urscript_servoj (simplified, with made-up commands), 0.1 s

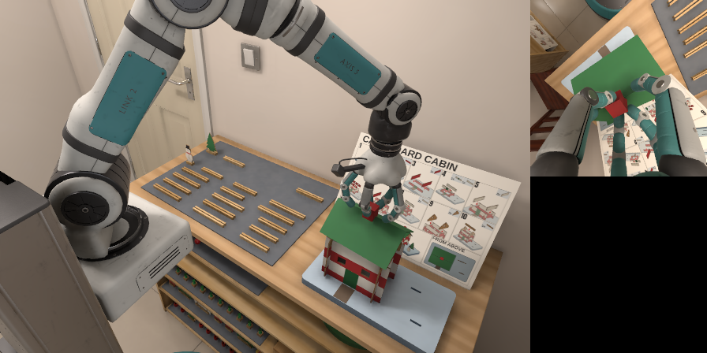R joints 42 28 99 0 54 -38, 465 -370 1060, 0 0 -100, 100 -8 0, 23, tips 0 -20 148, 41 -13 147, 11 17 147, -10 16 146, -41 -13 147. Torso joints 760. Base. Camera -161 -499 1577, 67 45 -59, 55 -84 -1
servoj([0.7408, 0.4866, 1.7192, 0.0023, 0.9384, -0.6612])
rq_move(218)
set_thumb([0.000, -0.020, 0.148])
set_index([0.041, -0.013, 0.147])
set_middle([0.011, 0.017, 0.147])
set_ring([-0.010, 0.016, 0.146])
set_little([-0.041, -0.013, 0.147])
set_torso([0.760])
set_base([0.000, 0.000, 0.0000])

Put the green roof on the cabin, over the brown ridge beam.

servoj([0.7466, 0.5069, 1.7195, -0.0033, 0.9132, -0.6631])
rq_move(242)
set_thumb([0.000, -0.012, 0.144])
set_index([0.040, -0.013, 0.147])
set_middle([0.007, 0.011, 0.143])
set_ring([-0.008, 0.011, 0.143])
set_little([-0.040, -0.013, 0.147])
set_base([0.000, 0.000, -0.0001])
